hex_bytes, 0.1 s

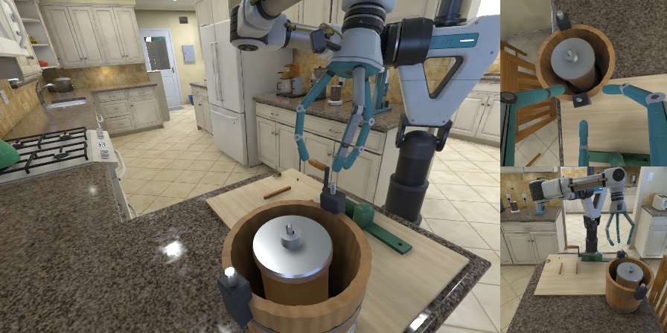R 126 178 377, -24 93 -27, 3 29 96, 71, tips 0 -42 199, 36 21 199, -36 21 199. Base. Camera 497, -2 43 90, 100 6 0

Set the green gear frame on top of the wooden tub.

77B8DD7F082D82B8E296C800800800800800800800800800800800800
